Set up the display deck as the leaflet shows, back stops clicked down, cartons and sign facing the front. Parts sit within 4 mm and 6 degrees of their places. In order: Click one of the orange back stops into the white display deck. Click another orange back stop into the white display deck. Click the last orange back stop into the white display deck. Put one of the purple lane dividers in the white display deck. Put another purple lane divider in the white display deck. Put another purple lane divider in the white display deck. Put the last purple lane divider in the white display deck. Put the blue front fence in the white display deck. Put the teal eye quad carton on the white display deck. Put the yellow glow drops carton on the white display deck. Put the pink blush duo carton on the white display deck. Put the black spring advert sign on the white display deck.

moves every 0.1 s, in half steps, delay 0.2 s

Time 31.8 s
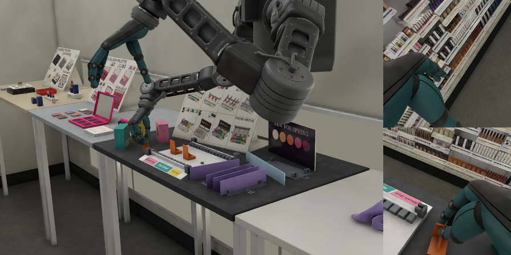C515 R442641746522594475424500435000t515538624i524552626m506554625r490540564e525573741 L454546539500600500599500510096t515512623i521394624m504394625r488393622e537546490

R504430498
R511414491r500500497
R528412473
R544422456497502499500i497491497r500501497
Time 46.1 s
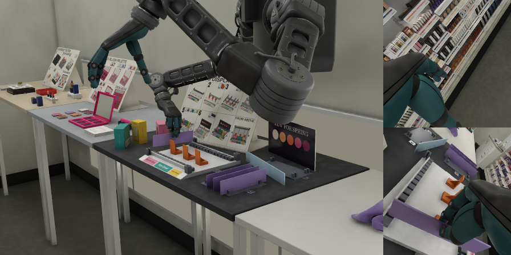C515 R472635742497600491549494413000t515539624i524551625m506554624r490543556e541562753 L454546539500600500599500510096t515512623i521394624m504394625r488393622e536546490

R500512500
R500512500
R500508500
hold
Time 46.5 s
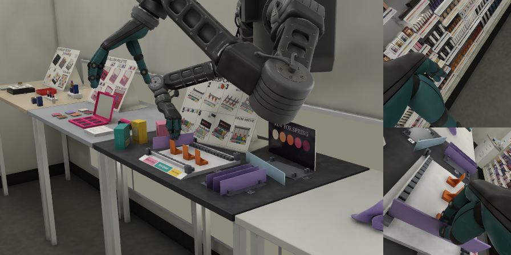C515 R473637742497600491548494413000t515539624i524551625m506554624r490543556e540563753 L454546539500600500599500510096t515512623i521394624m504394625r488393622e536546490

hold
hold
R503504503497498499500
R507506506
R506506504497500499500
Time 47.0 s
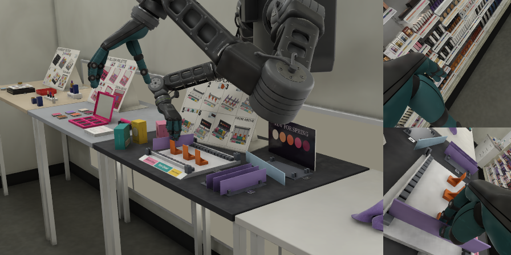C515 R473638743497600491548494413000t515539624i524551625m506554624r490543556e540563752 L454546539500600500599500510096t515512623i521394624m504394625r488393622e536546490

R503504503
R500508500504500494500
R499512498507500491500
R497512497507500491500
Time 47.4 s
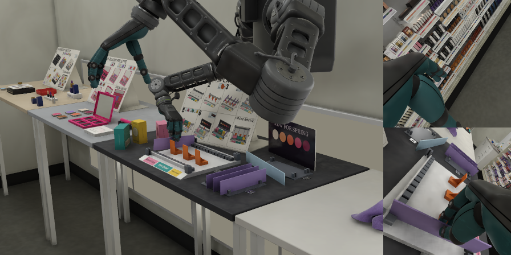C515 R473639743498599490549492413000t515539624i524551625m506554624r490543556e540564752 L454546539500600500599500510096t515512623i521394624m504394625r488393622e536546490

R497510497506500493500
Rt504513496i498492497m499495498
hold
hold
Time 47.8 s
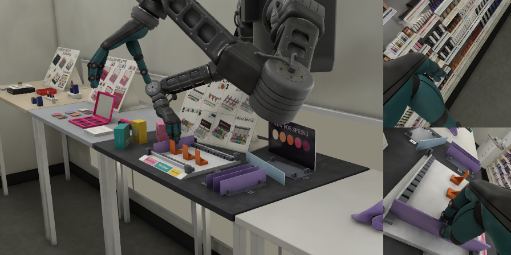C515 R473641743504600494548493413000t515539624i524551625m506554624r490543556e537565751 L454546539500600500599500510096t515512623i521394624m504394625r488393622e536546490

hold
Rt502510497i498494498m500496499
Rt501503499i499498499m500499499
Rt500499500i500501500m500501500
Rt500497500i500503500m500503500
Rt500495500i500506500m500505500
Rt500492500i500511500m500507500r500498504
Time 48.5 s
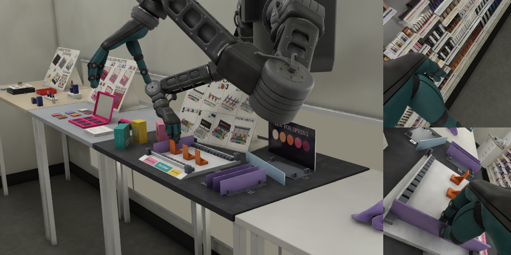C515 R473641743504600494548493413001t515538624i524552626m506555625r490543556e536565751 L454546539500600500599500510096t515512623i521394624m504394625r488393622e536546490

Rt500495500i500508500r500497506
Rt500498500r500498507
Rr500500506
hold
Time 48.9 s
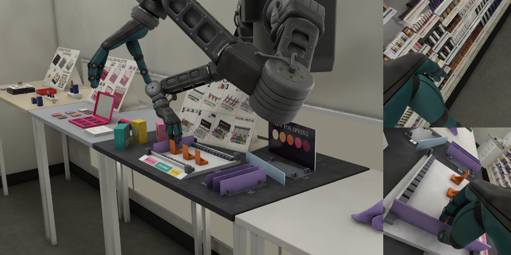C515 R473641743504600494548493413016t515531624i524562626m506561625r490541559e536565751 L454546539500600500599500510096t515512623i521394624m504394625r488393622e536546490

hold
R501478497t500503500i500498500r500500501
R505456491t501507498i500496499m500497499r500500499
R516438472t500502500i500498500m500499500r500500501
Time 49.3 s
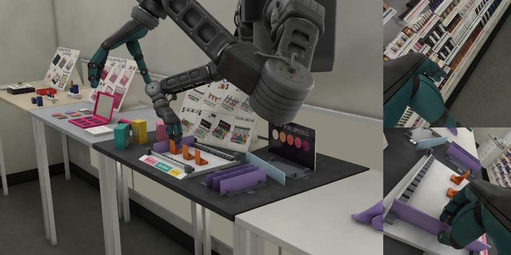C515 R473641743504600494548493413016t515531624i523563626m506562625r490541565e536565751 L454546539500600500599500510096t515512623i521394624m504394625r488393622e536546490

R530436446500498500500t501506498i500496499m500497499r500500499
R542452420t500499501i500499500m500501501r500500501
R553474402500498500500t500497501i500501500m501500501
R560490393500496500500
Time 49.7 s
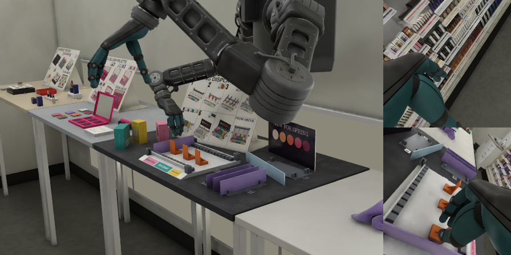C515 R476630737504600495549494413009t515536623i524559625m506560624r490541565e543561754 L454546539500600500600500510096t515512623i521394624m504394625r488393622e536546490

R561496392
R559500391500498500500
R559500391500498500500
R559500391500496500500
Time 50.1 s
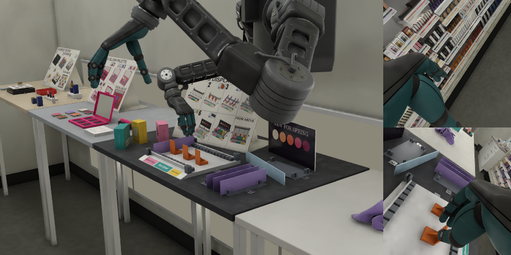C515 R487626715503600496551495414012t515533624i524560625m507561625r490541566e554561754 L454546539500600500599500510096t515512623i521394624m504394625r488393622e536546490

R560500393501496502500
R561500392
R561500390500498500500
R559498391500498500500
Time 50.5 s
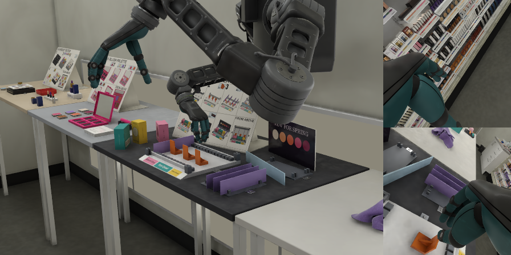C515 R500626692503600497553496415012t515533624i524560625m507561625r490541566e560564751 L454546539500600500599500510096t515512623i521394624m504394625r488393622e536546490

R557498392501498502500e509540464
R558500394501498502500e511544454
R557504396e509546449
R552516407500496500500e509544449
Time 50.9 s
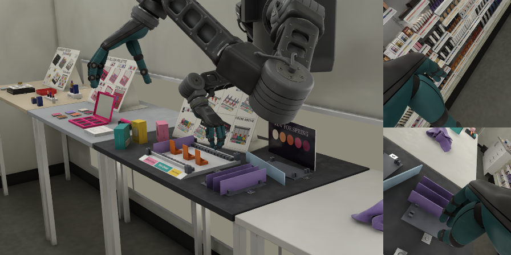C515 R512626669502600498554498416012t515533624i524560625m507561625r490541566e562570745 L454546539500600500599500510096t515512623i521394624m504394625r488393622e536546490

R546526418e512540450
R532534446e511526463
R516536472
R506526493
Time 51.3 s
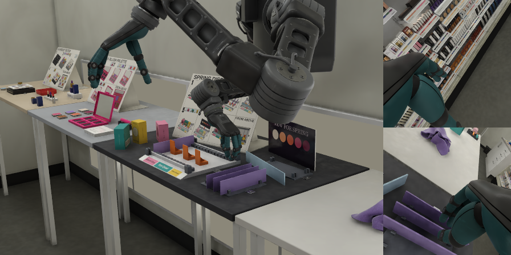C515 R523629649502600499556498417012t515533624i524560625m507561625r490541566e564579734 L454546539500600500599500510096t515512623i521394624m504394625r488393622e536546490

hold
hold
R500500500501500502500
hold
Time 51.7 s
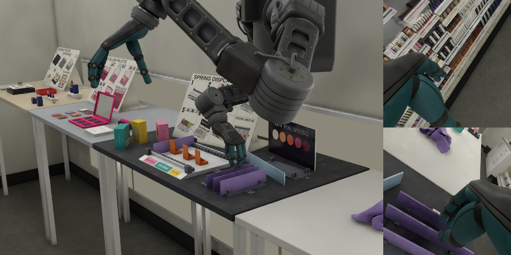C515 R525634645502600499556498417012t515533624i524560625m507561625r490541566e565581732 L454546539500600500599500510096t515512623i521394624m504394625r488393622e536546490

hold
R506512504
R510524509
R510526509
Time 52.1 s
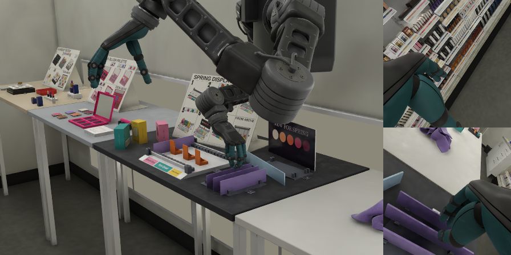C515 R525634645501600499556499417012t515533624i524560625m507561625r490541566e565581732 L454546539500600500599500510096t515512623i521394624m504394625r488393622e536546490

R504522505
R500518500
R500516500
R500514500
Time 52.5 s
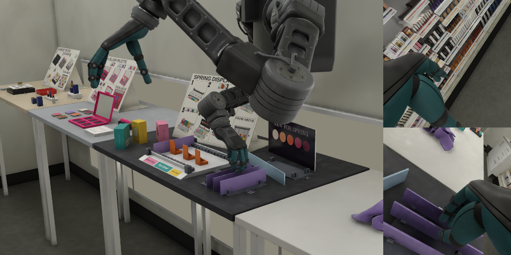C515 R527639647501600499556499417012t515533624i524560625m507561625r490541566e566580733 L454546539500600500599500510096t515512623i521394624m504394625r488393622e536546490

R500514500
hold
hold
R500500500
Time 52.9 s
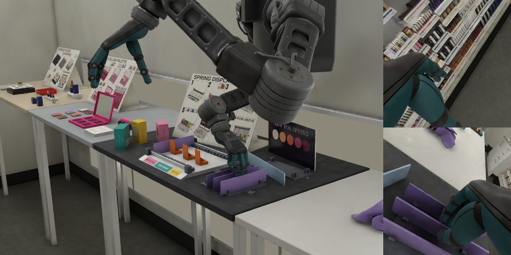C515 R527642647501600499556499417012t515533624i524560625m507561625r490541566e566580732 L454546539500600500599500510096t515512623i521394624m504394625r488393622e536546490

hold
hold
hold
hold
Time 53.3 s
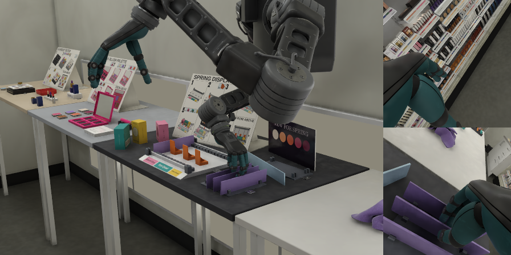C515 R527642647501600499556499417012t515533624i524560625m507561625r490541566e566580732 L454546539500600500599500510096t515512623i521394624m504394625r488393622e536546490

Rt500505500i500496500m500494500
hold
Rt500505500i500495500m500494500
Rt500504500i500495500m500494500
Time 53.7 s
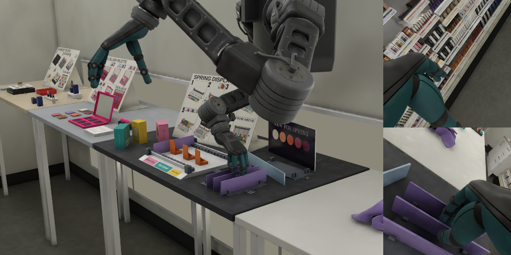C515 R527642647501600499556499417011t515534624i524560625m507559626r490541566e566580732 L454546539500600500599500510096t515512623i521394624m504394625r488393622e536546490

Rt500504500i500495500
Rt500501500i500498500m499498499
Rt500507498i499498499m499497498r500500499
Rt501513495i499497498m499494496r500500497
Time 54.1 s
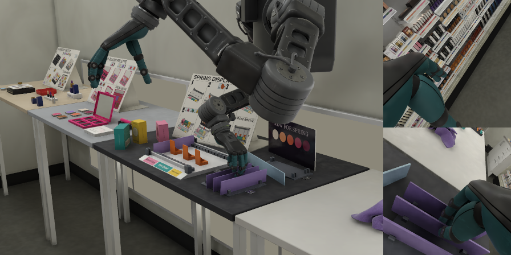C515 R527642647501600499556499417001t515538625i524554626m507553627r490541566e566580732 L454546539500600500599500510096t515512623i521394624m504394625r488393622e536546490

R500492500t502515494i499495497m499493496
R498472501r500500497e503498501
R495448509t501514495i499493498m499491496r500500497e501492508
R490426522e494484522
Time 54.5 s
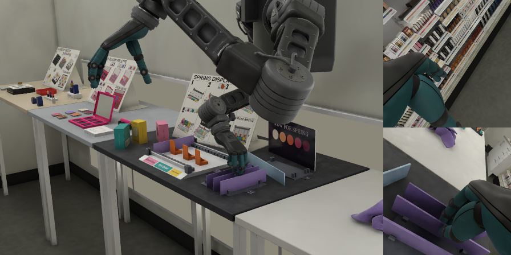C515 R527642647501600499556499417000t515540624i524553625m506553626r490541563e566580732 L454546539500600500599500510096t515512623i521394624m504394625r488393622e536546490

R478422542i498493498r500500497e487474538
R463436567501500502500e485460552
R453458589499500503500m500493496r500501497e486448560
R447478602e491442558
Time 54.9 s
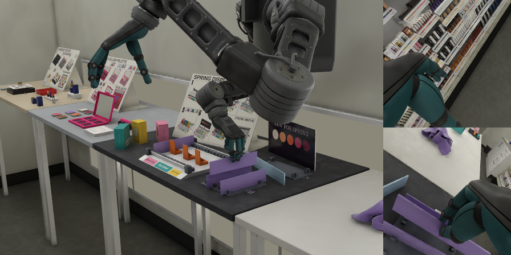C515 R524628651501600499556499417000t515539624i524553625m506552626r490541560e565577737 L454546539500600500599500510096t515512623i521394624m504394625r488393622e536546490

R443492608499500503500e495442550
R440500607499500503500r500501498e497448540
R441502609499500503500e498458531
R443500608499500503500e497466523
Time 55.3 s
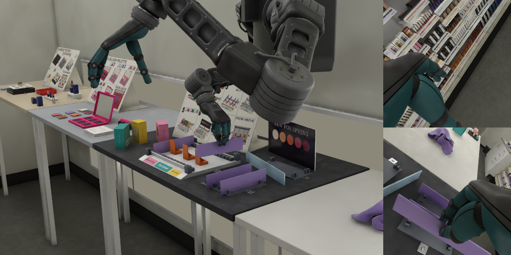C515 R514622672499600498556499417000t515539624i523553625m506552625r490542557e564565749 L454546539500600500600500510096t515512623i521394624m504394625r488393622e537546490

R443500608e492474518
R443500608499500503500e487478516
R442502606e484486513
R444504605499500503500
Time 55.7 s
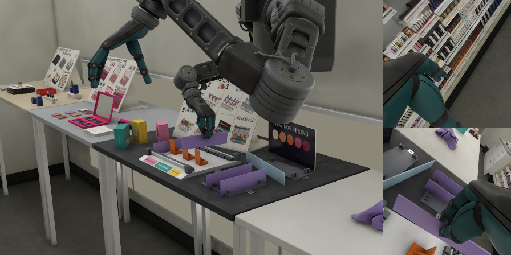C515 R502622694497600497556499417000t515539624i523553625m506552625r490542556e563558754 L454546539500600500600500510096t515512623i521394624m504394625r488393622e537546490

R447510598
R454526588502500504500
R464538569
R478544542
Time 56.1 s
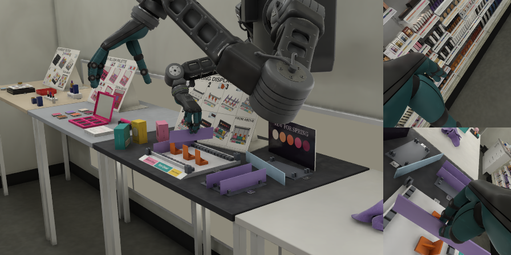C515 R490623717496600495555498417000t515539624i523553625m506552625r490542556e559556756 L454546539500600500600500510096t515512623i521394624m504394625r488393622e536546490

R492536516
R499522503
hold
hold
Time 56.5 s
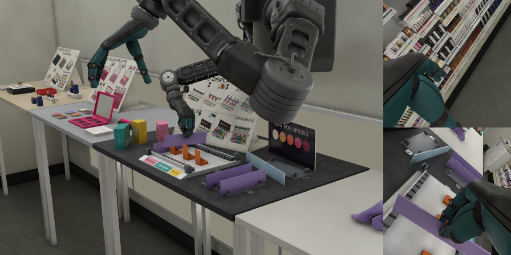C515 R485632727495600496556500417000t515539624i523553625m506552625r490542556e554557756 L454546539500600500599500510096t515512623i521394624m504394625r488393622e536546490

hold
R496504500496492495500
R490510498492486492500
R490510498493490494500
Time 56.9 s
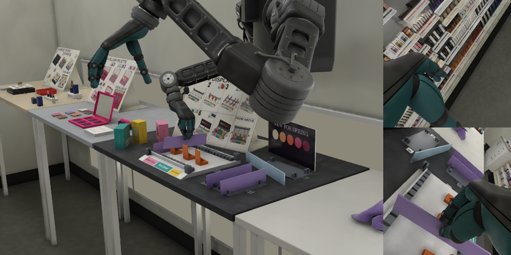C515 R485633727495600496556500417000t515539624i523553625m506552625r490542556e554557756 L454546539500600500600500510096t515512623i521394624m504394625r488393622e536546490

R499508498
R503510501
R500512500
R500512500
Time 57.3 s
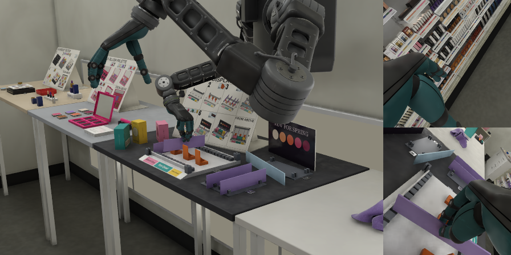C515 R484635726499600492561494421000t515539624i523553625m506552625r490542556e549559755 L454546539500600500599500510096t515512623i521394624m504394625r488393622e536546490

R502510499
hold
hold
hold
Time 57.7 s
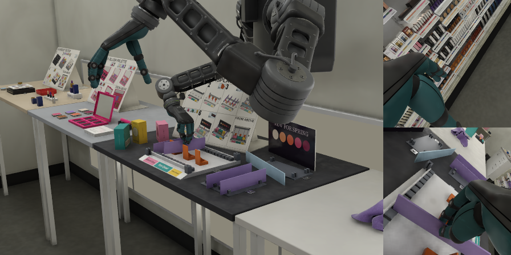C515 R484637726499600492561494421000t515539624i523553625m506552625r490542556e549560755 L454546539500600500599500510096t515512623i521394624m504394625r488393622e536546490

hold
R503504503
R507508506501500497500
R507508506
R501506502
R500508500504500494500
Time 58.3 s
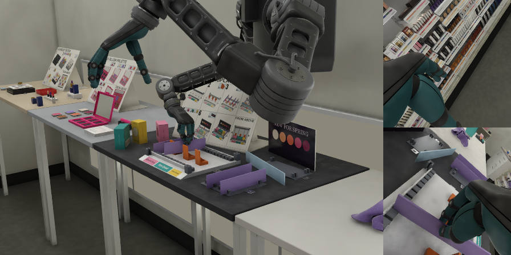C515 R485638727499600492561494421000t515539624i523553625m506552625r490542556e549560754 L454546539500600500599500510096t515512623i521394624m504394625r488393622e536546490

R497512499507500491500
R495512498507500491500
R497510497504500494500
R499506498503500497500
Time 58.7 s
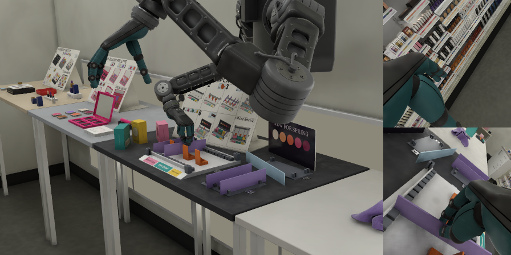C515 R484639727503600495561494421000t515539624i523553625m506552625r490542556e546561754 L454546539500600500599500510096t515512623i521394624m504394625r488393622e536546490

R500502500t501515495m500494497r500501500
hold
hold
Rt500507498i499496499m499497499
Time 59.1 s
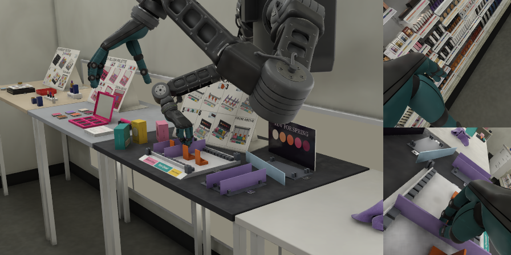C515 R484641726506600497560494420000t515539624i523553625m507552625r490543556e544563753 L454546539500600500599500510096t515512623i521394624m504394625r488393622e536546490

Rt500499500i500499500m499500500r500499500
Rt500498500i500502500m500502500
Rt500496500i500505500m500504500
Rt500493500i501509500m500510500r500499502
Rt500493500i500508500r500499505
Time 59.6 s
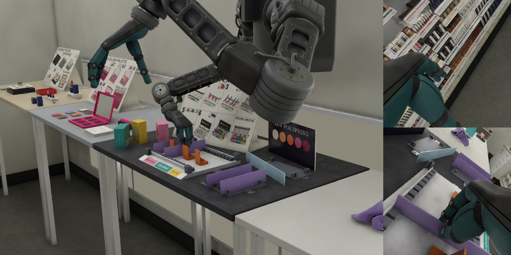C515 R484641726506600497560494420001t515537625i524554626m506553626r490543556e544563753 L454546539500600500599500510096t515512623i521394624m504394625r488393622e536546490

Rt500496500i500504500m500505500r500499507
Rt500499500
Rr500499505
hold
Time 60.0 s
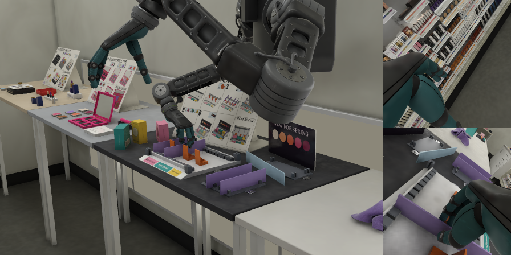C515 R484641726506600497560494421017t515531625i524562626m506563626r490541560e544563753 L454546539500600500599500510096t515512623i521394624m504394625r488393622e536546490

hold
Rr500500501
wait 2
R503480492t500499500i500502500m500502500
R511460480500502500500
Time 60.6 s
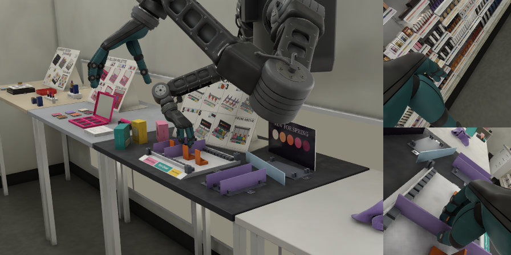C515 R484641726506600497560494421017t515531625i524562626m506563626r490540566e544563753 L454546539500600500599500510096t515512623i521394624m504394625r488393622e536546490

R527456450
R542466420501502502500t500499500
R550478397501502502500
R556488390501502502500
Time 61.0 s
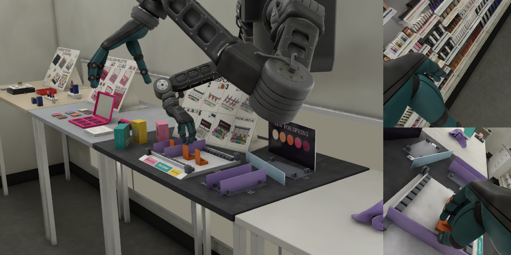C515 R486634721506600497560494420019t515530625i524564626m506564626r490540566e548560755 L454546539500600500600500510096t515512623i521394624m504394625r488393622e536546490

R557494387501502502500
R556496386501504502500
R556496386501504502500
R557496387499502503500
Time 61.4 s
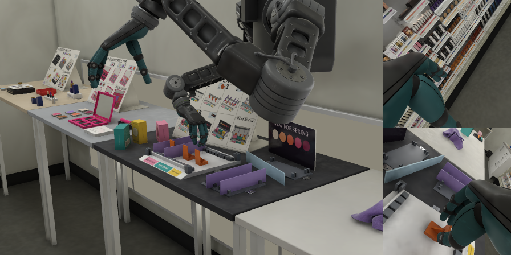C515 R497631699504600498559496419020t515529625i524564626m506565626r490540566e555561754 L454546539500600500599500510096t515512623i521394624m504394625r488393622e536546490

R557498387500502504500
R556498390e515544459
R552502396501502502500e517548452
R546508407501504502500e514546451
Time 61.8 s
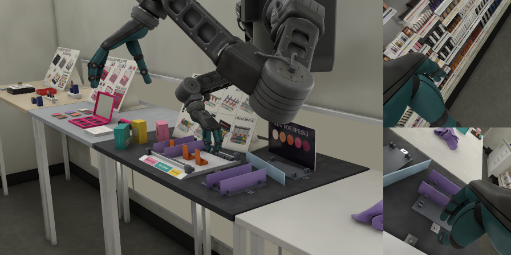C515 R509631675502600499557498418020t515529625i524564626m506565626r490540566e558567749 L454546539500600500599500510096t515512623i521394624m504394625r488393622e536546490

R534518432e512534460
R522524458
R508518484
hold
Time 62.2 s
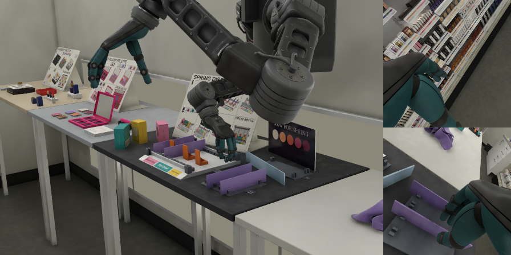C515 R519632655500600500555500417020t515529625i524564626m506565626r490540566e561576739 L454546539500600500599500510096t515512623i521394624m504394625r488393622e536546490

R500502500
hold
R503502501
R507516506
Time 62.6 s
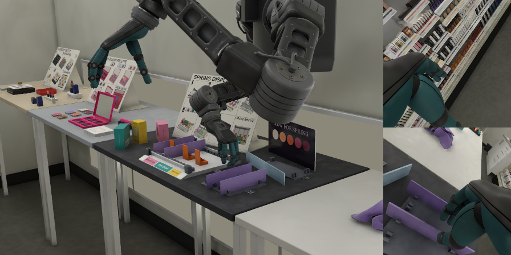C515 R520635653500600500555500417020t515529625i524564626m506565626r490540566e562578737 L454546539500600500599500510096t515512623i521394624m504394625r488393622e536546490

R510530509500498500500
R509538507
R503534503
R500522500
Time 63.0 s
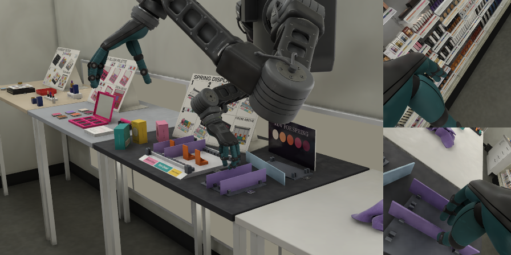C515 R521638654500600500556500417020t515529625i524564626m506565626r490540566e563577738 L454546539500600500599500510096t515512623i521394624m504394625r488393622e536546490

hold
hold
hold
Rt500506500i500494500m500494500
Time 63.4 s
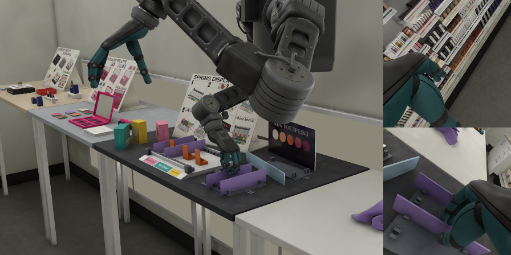C515 R521643654500600500556500417020t515529625i524564626m506565626r490540566e563577737 L454546539500600500599500510096t515512623i521394624m504394625r488393622e536546490

hold
Rt500506500i500494500m500494500
Rt500506500i500494500m500494500
Rt500505500i500494500m500494500
Rt500505499i500493499m500494499
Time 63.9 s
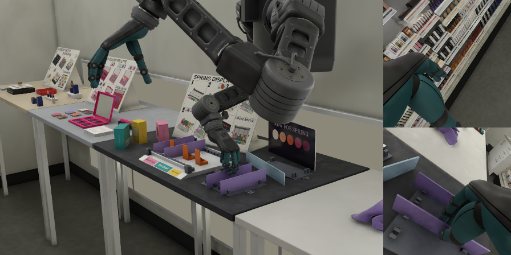C515 R521643654500600500556500417008t515535625i524558626m506558626r490540566e563577737 L454546539500600500599500510096t515512623i521394624m504394625r488393622e536546490

R500488500t500502499i500498499m500498499
R499464503t501508497i499497498m500497498r500500499
R493438514t502513495i498495498m499495497r500500497e499484518
R483420533t502515495i498493498m499494497e496472532
